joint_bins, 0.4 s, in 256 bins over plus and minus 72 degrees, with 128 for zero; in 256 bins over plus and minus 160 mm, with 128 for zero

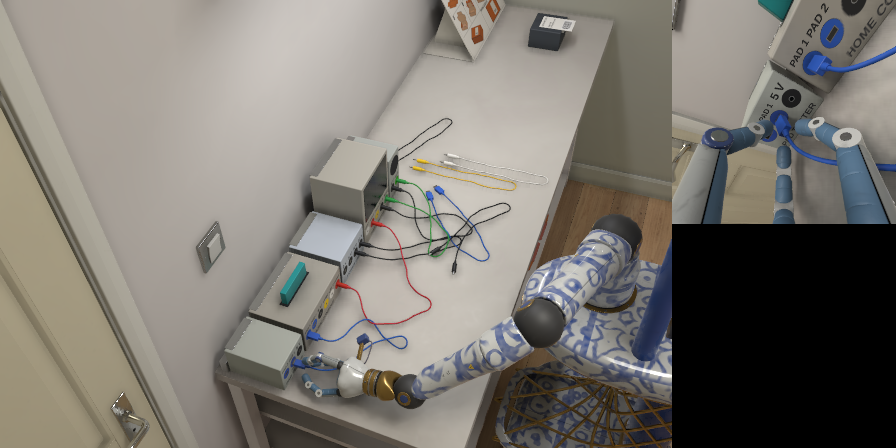R joints -78 78 -39 74 -86 37 -27, 624 452 865, 98 2 -18, -18 0 -98, 29, tips 0 -22 146, 20 11 147, -20 11 147. Torso joints 512. Base. Camera 68 1230 2287, 35 -61 -71, -90 -43 -8

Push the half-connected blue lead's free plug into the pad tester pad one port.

128 128 127 128 129 127 128 46 128 129 128 126 127 128 131 126 128 128 128 128 128
